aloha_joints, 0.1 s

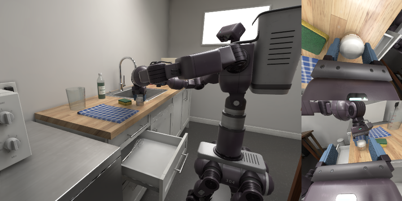R joints 43 33 -33 83 -40 54 -85, 629 -48 451, 0 99 11, 100 0 0, 86. L joints 70 46 -69 82 86 -71 -34, 669 148 346, 5 -22 -97, -99 -15 -1, 61. Torso joints 267. Camera 110 1136 643, 41 -87 -26, -90 -43 1
[1.225, 0.809, -1.204, 1.424, 1.500, -1.239, -0.596, 0.65, 0.745, 0.582, -0.583, 1.443, -0.695, 0.948, -1.487, 0.91, 0.267]

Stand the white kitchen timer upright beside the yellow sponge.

[1.226, 0.809, -1.204, 1.425, 1.499, -1.240, -0.595, 0.87, 0.745, 0.583, -0.583, 1.444, -0.695, 0.947, -1.486, 0.91, 0.267]
